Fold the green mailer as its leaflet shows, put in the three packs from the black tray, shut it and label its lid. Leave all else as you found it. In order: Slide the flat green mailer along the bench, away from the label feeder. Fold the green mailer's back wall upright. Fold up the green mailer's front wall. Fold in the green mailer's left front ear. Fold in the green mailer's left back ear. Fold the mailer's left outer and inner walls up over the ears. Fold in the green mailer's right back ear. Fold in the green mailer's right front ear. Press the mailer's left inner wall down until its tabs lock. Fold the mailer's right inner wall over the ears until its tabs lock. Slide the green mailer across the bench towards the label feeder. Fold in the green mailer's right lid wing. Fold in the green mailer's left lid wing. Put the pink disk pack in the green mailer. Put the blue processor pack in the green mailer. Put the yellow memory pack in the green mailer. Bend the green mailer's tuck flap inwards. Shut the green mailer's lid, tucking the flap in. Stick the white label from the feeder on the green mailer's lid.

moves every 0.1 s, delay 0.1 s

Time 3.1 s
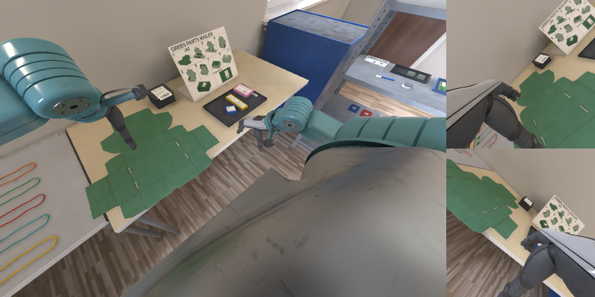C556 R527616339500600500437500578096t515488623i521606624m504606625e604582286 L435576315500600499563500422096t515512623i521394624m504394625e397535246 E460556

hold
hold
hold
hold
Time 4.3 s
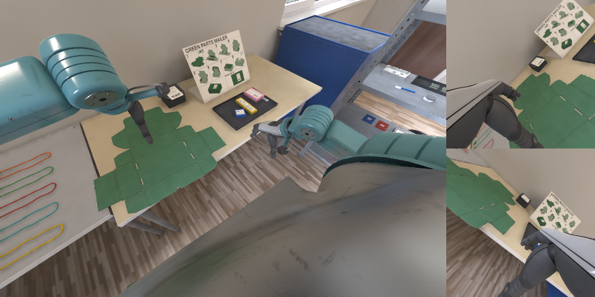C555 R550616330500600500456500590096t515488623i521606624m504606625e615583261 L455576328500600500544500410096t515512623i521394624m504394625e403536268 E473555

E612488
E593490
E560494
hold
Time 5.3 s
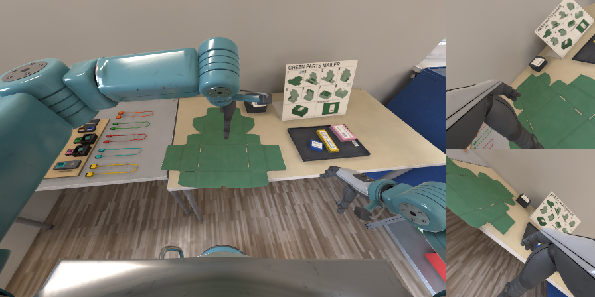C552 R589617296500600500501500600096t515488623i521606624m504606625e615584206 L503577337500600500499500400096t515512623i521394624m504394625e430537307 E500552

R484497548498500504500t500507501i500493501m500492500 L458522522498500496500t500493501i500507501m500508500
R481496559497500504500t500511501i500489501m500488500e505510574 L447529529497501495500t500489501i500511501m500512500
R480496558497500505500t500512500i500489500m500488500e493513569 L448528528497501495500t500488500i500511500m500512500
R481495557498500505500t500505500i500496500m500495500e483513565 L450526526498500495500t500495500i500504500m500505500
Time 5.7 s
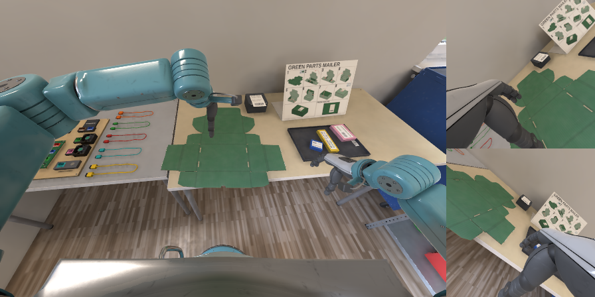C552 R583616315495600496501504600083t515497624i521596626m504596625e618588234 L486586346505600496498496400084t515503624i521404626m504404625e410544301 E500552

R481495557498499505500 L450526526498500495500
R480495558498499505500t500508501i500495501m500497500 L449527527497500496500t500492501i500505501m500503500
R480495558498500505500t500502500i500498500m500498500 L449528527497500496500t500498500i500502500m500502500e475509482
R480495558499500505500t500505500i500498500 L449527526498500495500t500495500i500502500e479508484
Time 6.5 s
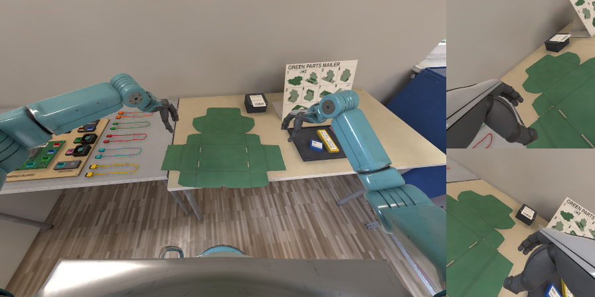C552 R566613364481597488499512599065t515508625i521588625m504589625e593584282 L444609368519597488497489401065t515492625i521412625m504411625e393553289 E500552

R496499512
hold
L501499499
R500501501 L500501500500500500500
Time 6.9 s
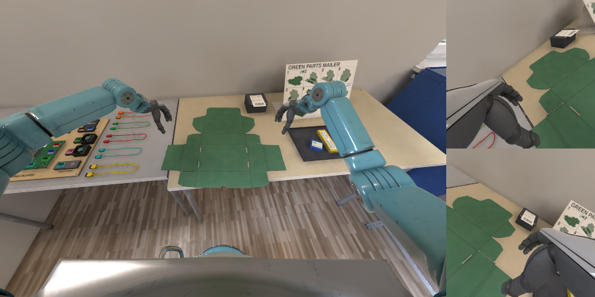C552 R564612370479597488499512599073t515503625i521591626m504591625e591583284 L439612371520597488497488401073t515497625i521409626m504409625e393554290 E500552

R500505501e498506501 L500506501e501512499
R500513500e498515501 L500513500e501528499
R500522500499500500500e498523501 L500522500e501539499
R500527501e498527501 L500527501e502542499
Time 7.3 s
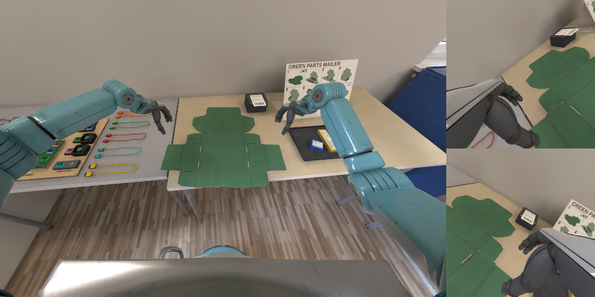C552 R564613369479597488499512599073t515503625i521591626m504591625e590585283 L439613370520597488497488401073t515497625i521409626m504409625e393561288 E500552

R500527501e499527501 L501527500e502539500
R500522500e501526501 L501522500e501534500
R500520499e502525501 L500519500500500500500e500531501
R500521500e501525501 L500520500e500532501
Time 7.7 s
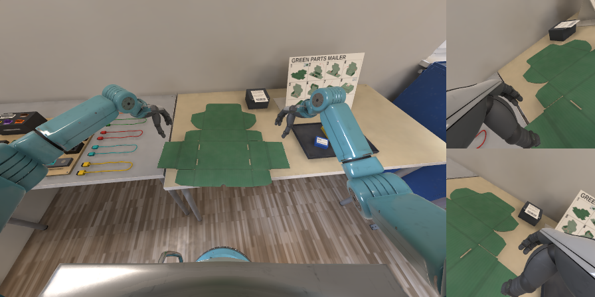C552 R564614366479597487499513599073t515503625i521591626m504591625e590587281 L439614367520597488497488401073t515497625i521409626m504409625e394567285 E500552

R500520500e501525502 L500520500e501532501
R500516500e502524502 L500518500e501532500
R500511500e502522503 L500511500e500530501
R500504500501500500500 L500504499e502521500
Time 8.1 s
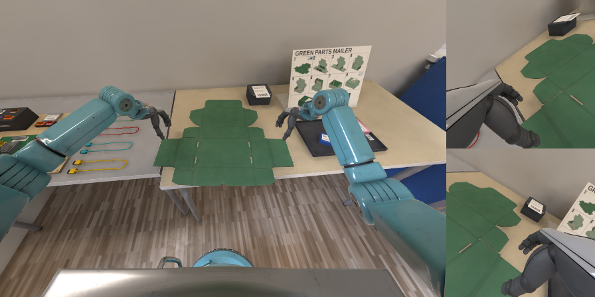C552 R564613362479597487499513599073t515503625i521591626m504591625e591589278 L439613364521597487497488401073t515497625i521409626m504409625e394572282 E500552

hold
hold
L500501500
hold
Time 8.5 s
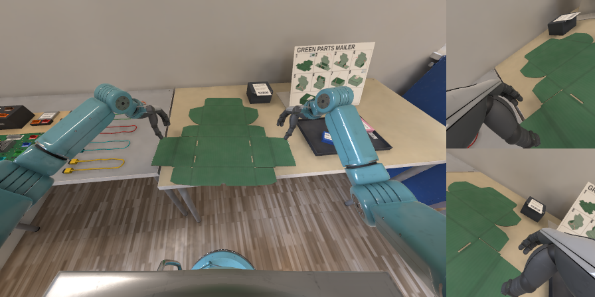C552 R564611362479597488499512599073t515503625i521591626m504591625e591587278 L439611363520597488497488401073t515497625i521409626m504409625e394572281 E500552

R499504501 L500504501
R499517503 L500518503
R499532504 L500532505
R499533499 L500532499
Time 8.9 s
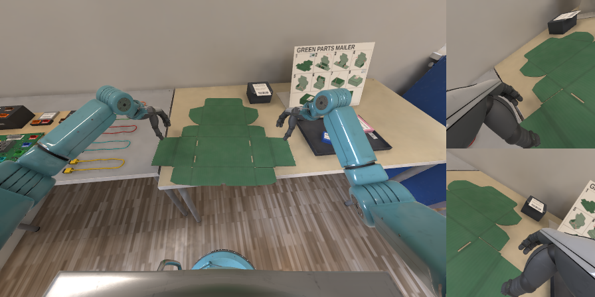C552 R564616363479597488499512599073t515503625i521591626m504591625e590589277 L439617364521597487497488401073t515497625i521409626m504409625e396574281 E500552

R500524492 L500523492
R500512486500500500500 L500513486
R500505485 L500506485
R500504489 L500503490
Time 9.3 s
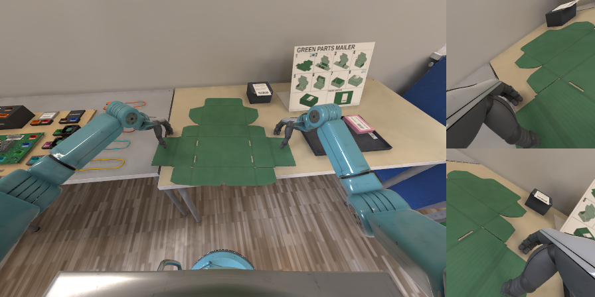C552 R564624359479597489499511599073t515503625i521591626m504592625e591593272 L439625360521597488497488401073t515497625i521409626m504408625e394577277 E500552

hold
Rm500497501
Lm500502501
Rm499496501
Lm499503501 B496493505
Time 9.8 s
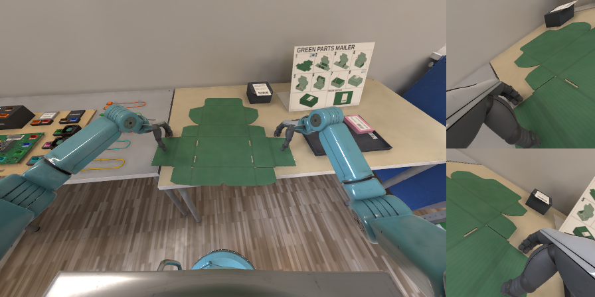C552 R564624358479597489499511599074t515503625i521591626m505593625e591593271 L439625359520597489497489401073t515497625i521409626m504408625e394577276 E500552

B488481512
Rm500495501 B481469519
Rm499495500 Lm500504500 B475459525
B472453529
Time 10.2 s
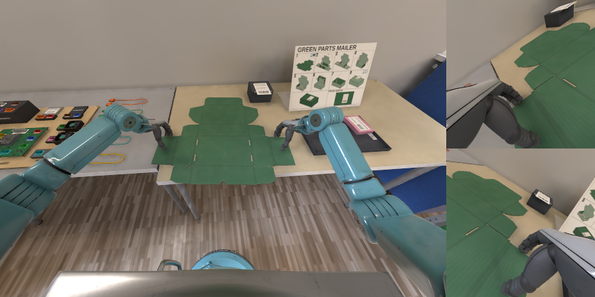C552 R564624358479597489498511599073t515503625i521591626m505591625e593593270 L439625359520597489497489401073t515497625i521409626m504408625e396577273 E500552

B471451530
B473454528
Rm499499501 B477461524
B483472518
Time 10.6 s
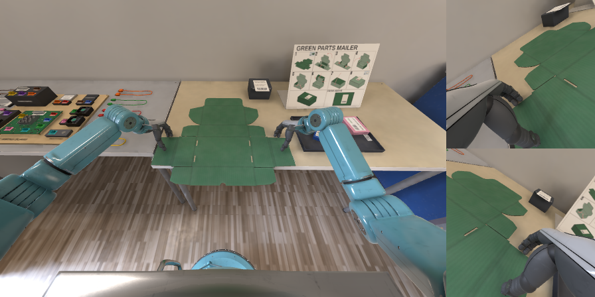C552 R563625358479597489498511599072t515503625i521591626m504589625e592593271 L439625359520597489497489401073t515497625i521409626m504410625e395577274 E500552

B491484510
Rm499499501
hold
Rm499501501 Lm500500501
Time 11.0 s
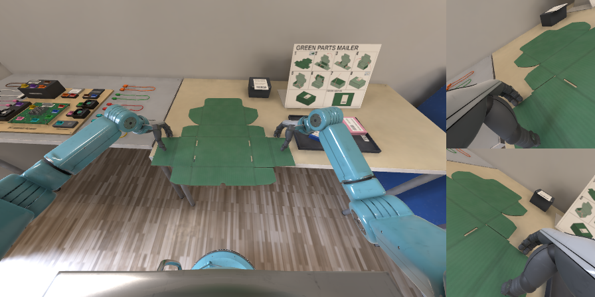C552 R563624358479597489498511599072t515503625i521591626m504588625e591593271 L439625359520597488497489401072t515497625i521409626m504412625e393577276 E500552

hold
Lm500497501
Rm500503500
Rm500504500 Lm499496501
hold
Lm499495501
Rm500504501 Lm499495500
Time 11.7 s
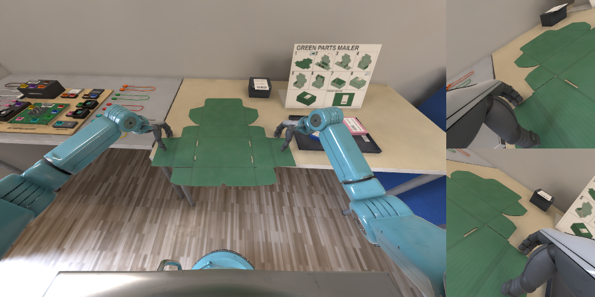C552 R564625357479597489499511599072t515503625i521591626m504589625e591593271 L439625359520597488497489401072t515497625i521409626m504412626e394577276 E500552

R500499501500500500500t500501500i500499500m500499501 L501499501500500500500t500503500i500498500m499491500
R500488506t500504500i500496500m500497501 L509490502t500508500i500492500m499484500
R500476511499501501500m500496500 L520480502500501500500t500513499i500490500m500479499
R500478512499503504500t500504500i500496500 L538482496502502502500t500512498i500491499m501488499
R500490511499505506500t500503500i500499500 L556491488503504504500i500494498m501497499
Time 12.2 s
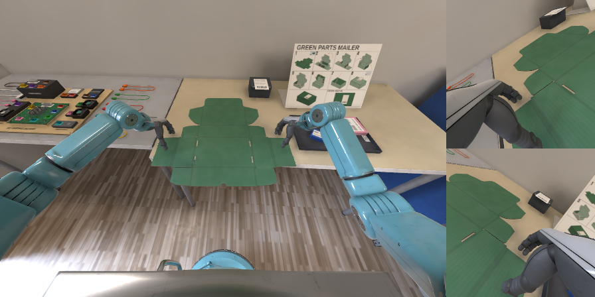C552 R564618360478597489500511599065t515506625i521587626m504586626e591590275 L445619359520597489496489401096t515508624i521399626m503392625e396577279 E500552

R500497510499508508500t500512500i500493500m500495500 L571498481504505504500m500503500
R499498509499510511500t500501500i500500499m500499500 L577499478505506505500t500501500
R498498508499512513500i500501500m500501500 L576501476505507505500e540511516
R498498507499513514500 L571501478505507505500
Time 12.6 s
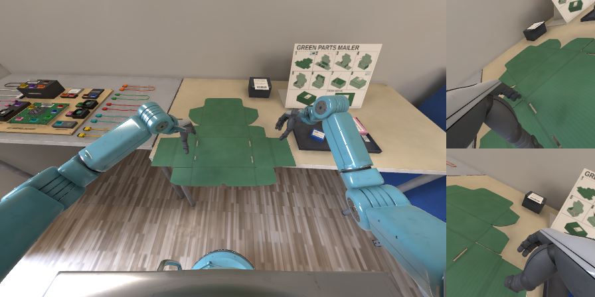C552 R563616364464593491510514599057t515512625i521584625m504583626e588590276 L475618350512599494488496401096t515513623i521399626m504393625e411582285 E500552

R497497506498513516500 L557504484504505504500
R497497505498513516500 L542506490503504503500
R497498506498513516500t500499500 L530512494502503502500
R497498507498512516500 L523518496501503502500
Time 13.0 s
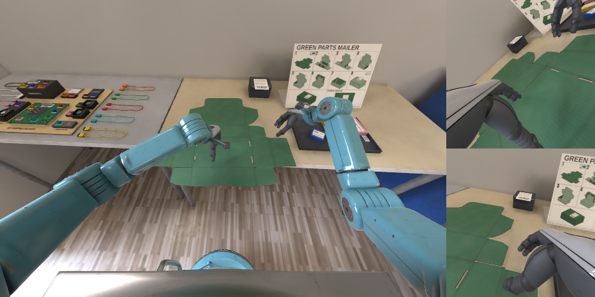C552 R561614367442582498525520595061t515509625i521586626m504585625e585593275 L497620344506600499481500402096t515512623i521399626m504393625e425585288 E500552

R497498507497510515500 L517520497501503502500
R498499507497508514500 L512517497503502501500
R498501507496506513500 L506509497508500501500
R497506507495505513500 L502504495512500500500
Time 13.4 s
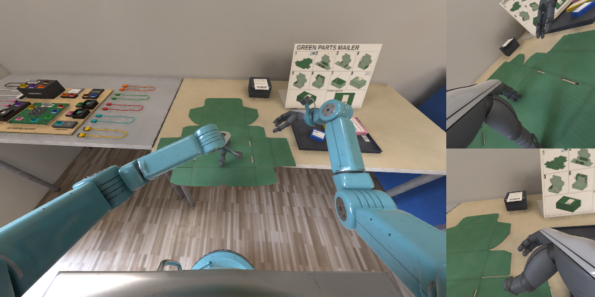C552 R559613370426567504533531589062t515508625i521586626m504585625e583593277 L503626344504600504479504402096t514513623i521399626m503394625e430588287 E500552

R495510507494505512500 L500503495514500500500m501500501
R493512506493504512500 L499503495515500500500t504498501m501500501e491508490
R491511505493503511500 L499504496513500500500
R488509504493502509500 L500505497510500499500t505498501m501501500
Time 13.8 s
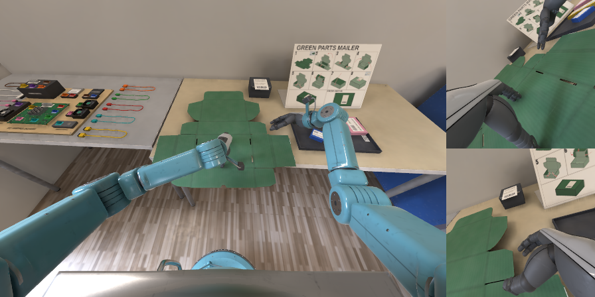C552 R556617373415552503531545584062t515508625i521586626m504585625e580591280 L504625343504597523478523405096t513513622i521399626m504393625e427591284 E500552

R477505502495501507500 L500506498506500499500
R468499500497500505500e493502501 L499506499t506497501
R473481495e500503497 L499507500501500500500
R485462491500499501500e504503496 Lt507497502
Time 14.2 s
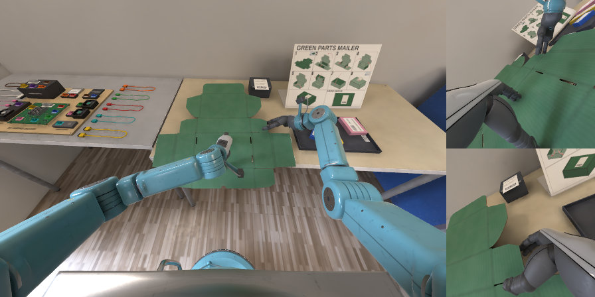C552 R546617373410544501527553580062t515508625i521586626m504585625e577592280 L504625342504595530478530407096t513514622i521399626m504393625e426592282 E500552

R483456487 Lt507496502
R476463487i500499500
R485490498498501502500 Lt508496502
R501521510497501504500i501497500
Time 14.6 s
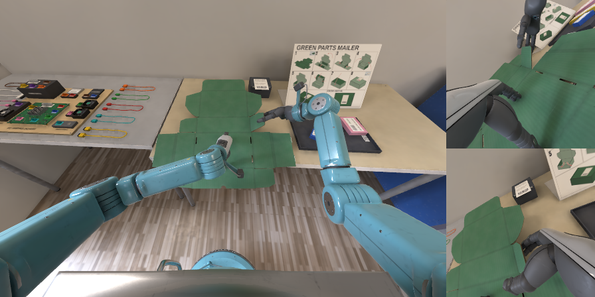C552 R538601368410544501527553581063t515508625i521587626m504585625e576593280 L504624342504595530478530407096t513513622i521399626m504393625e426592282 E500552

R499536514497501504500e499497504 Lt508496502
R486536512i500498500e500496504 Lm501502501
R478529509498501502500e499496504 L499508502493499499500t508495502m501502501
R477520506498501503500i500500499e498495505 L500510504484499499500t508495502
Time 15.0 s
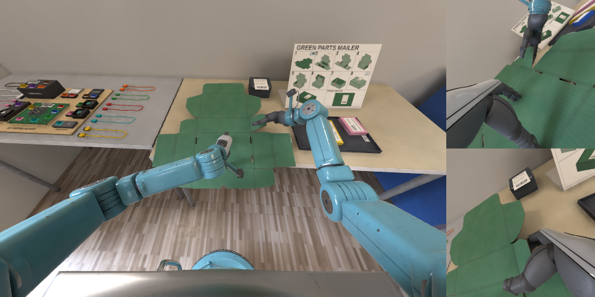C552 R534614373408540501525557578061t515508625i521585626m504585625e575591281 L504625342504596529478529407096t514513623i521399626m505393625e427591283 E500552

R485511503500495502500e499492508 L500511505482499500500t508495502
R494504500504487502500i501498500e499488512 L500510504483500500500t508495502m500503501
R500499499509482502500 L500510502484500500500
R501497497513481502500i501493501 L500510501485500501500t503497501m501503501
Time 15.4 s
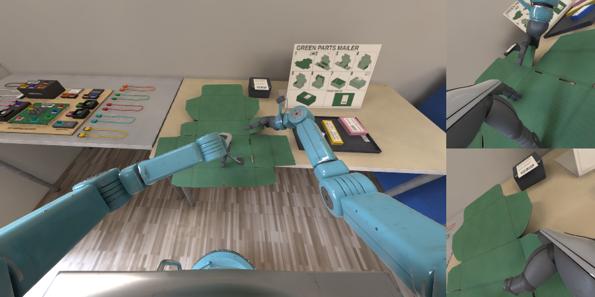C552 R530619374407537491515557581065t515508625i520592624m504585625e575587286 L504626344503600506478506403096t520510624i521399626m503393625e430587288 E500552

R500494493518486500500i501490501 L500509499489500501500t500498500
R499494488523492498500i502489501 Lt497501500
R498496484524496495500i502489501 Lt494503499m503503502
R498497483523498493500i502489501 Lt495504499
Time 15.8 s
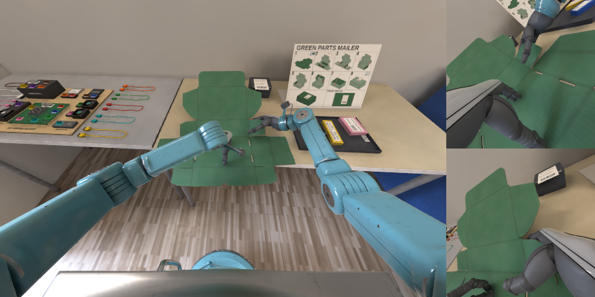C552 R531618370410542487501533594064t515508625i521590625m504585625e577592279 L504626344502600498479498402096t520509624i521399626m503394624e432586289 E500552

R497499484520498492500i501489501
R496501486517497491500i501489501 Lm503501502
R497502488514498492500i501490500 Lt499501500m503501502
R498503490513499494500 Lm503500502
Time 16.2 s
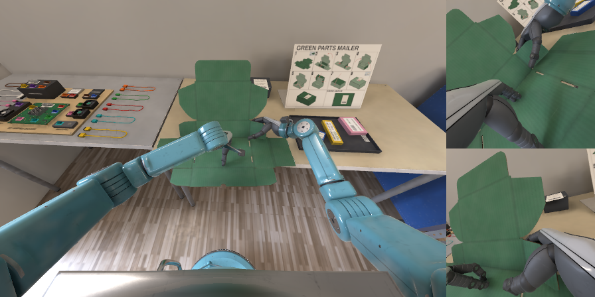C552 R530618365417556498502506600062t515508625i522585626m504585625e580599269 L504626344503600498479499402096t516512623i521399626m504396625e432586289 E500552

R498505491513499495500 Lm503499502
R498505493511499495500i500493500
R499504495507499497500 Lm503497501
Ri499494500
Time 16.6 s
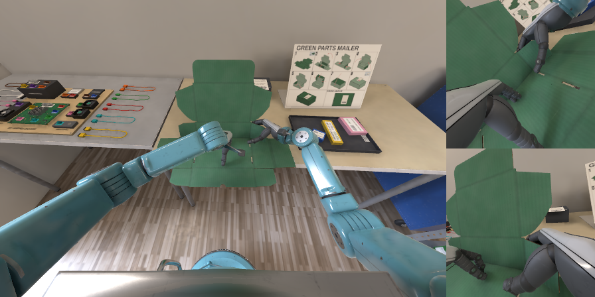C552 R530619363421561508502489599061t515508625i522584626m504585625e580603264 L504626344503600498479499402096t515512623i521399626m504397626e432586289 E500552

Ri499495500 Lm503496501
R499502499 Lm502495500
L499511499495501500500
Ri500496500 Lm502494500
hold
Ri500497500 Lm502493500
Lm502493500
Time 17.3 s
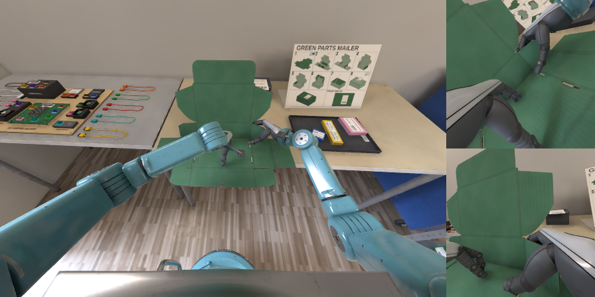C552 R530620362421561509501488599061t515508625i521584626m504585625e580603264 L504626344503600499479499402096t515512623i521399626m504396625e432586289 E500552

Lm502492500
Ri500497500
Lm502492500
Lm502491500
